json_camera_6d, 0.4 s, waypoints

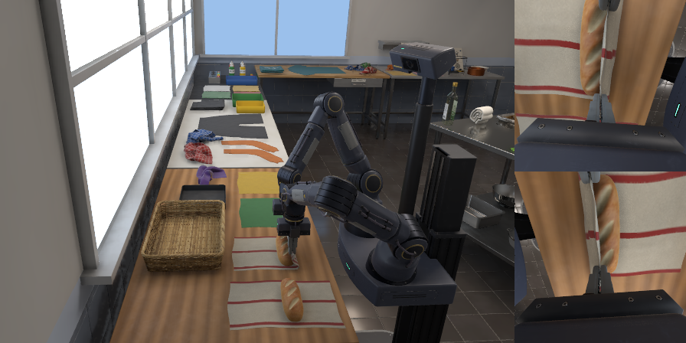R 113 223 1641, -2 92 38, -100 1 -8, 2. L 124 279 1509, -2 92 39, 100 -1 7, 2. Base. Camera 905, 2 -92 -39
{"right": {"position": [0.113, 0.223, 1.641], "rotation": [0.075, 0.385, -0.920, -0.997, 0.009, -0.077], "gripper": 0.002}, "left": {"position": [0.124, 0.279, 1.509], "rotation": [-0.068, -0.389, 0.919, 0.998, -0.011, 0.069], "gripper": 0.002}, "base": [0.000, 0.000, 0.000]}

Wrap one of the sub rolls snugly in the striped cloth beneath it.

{"right": {"position": [0.109, 0.223, 1.640], "rotation": [0.075, 0.384, -0.920, -0.997, 0.009, -0.077], "gripper": 0.000}, "left": {"position": [0.119, 0.280, 1.509], "rotation": [-0.068, -0.389, 0.919, 0.998, -0.010, 0.069], "gripper": 0.000}, "base": [0.000, 0.000, 0.000]}
